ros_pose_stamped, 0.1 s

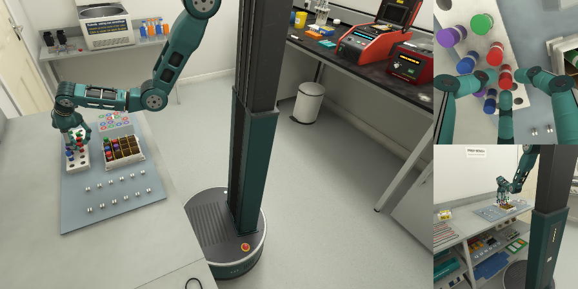R 571 -56 72, 0 0 -100, -77 64 0, 26, tips 0 -21 152, 18 11 152, -18 11 153. Base. Camera 238 793 705, -19 -73 -65, -97 25 0
pose: {position: {x: 0.5709, y: -0.0565, z: 0.0725}, orientation: {x: -0.427, y: 0.904, z: 0.000, w: 0.000}}
gripper: {position: 0.0260}
thumb: {thumb_x: 0.0000, thumb_y: -0.0214, thumb_z: 0.1520}
index: {index_x: 0.0183, index_y: 0.0106, index_z: 0.1523}
middle: {middle_x: -0.0185, middle_y: 0.0107, middle_z: 0.1525}
base: {forward: 0.0000, left: 0.0000, turn_left: 0.000}

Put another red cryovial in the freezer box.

pose: {position: {x: 0.5707, y: -0.0568, z: 0.0726}, orientation: {x: -0.427, y: 0.904, z: 0.000, w: 0.000}}
gripper: {position: 0.0241}
thumb: {thumb_x: 0.0000, thumb_y: -0.0194, thumb_z: 0.1520}
index: {index_x: 0.0164, index_y: 0.0095, index_z: 0.1523}
middle: {middle_x: -0.0166, middle_y: 0.0091, middle_z: 0.1525}
